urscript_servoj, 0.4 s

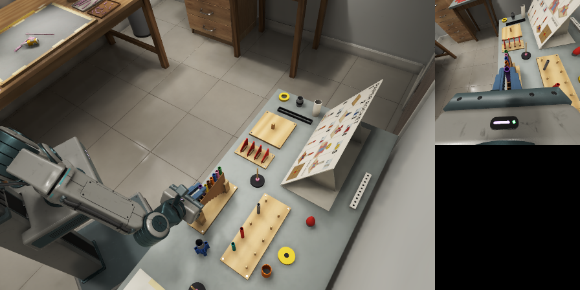R joints 80 34 20 102 56 61 65, 445 -380 986, 76 37 -54, 35 -93 -15, 11. Torso joints 474. Base. Camera 336 -794 1785, 25 52 -81, 82 -56 -11
servoj([1.4013, 0.5886, 0.3564, 1.7841, 0.9746, 1.0568, 1.1381])
rq_move(229)
set_torso([0.474])
set_base([0.000, 0.000, 0.0000])

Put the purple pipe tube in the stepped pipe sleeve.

servoj([1.3988, 0.5949, 0.3588, 1.8004, 0.9843, 1.0402, 1.1190])
rq_move(238)
set_base([0.000, 0.000, -0.0003])
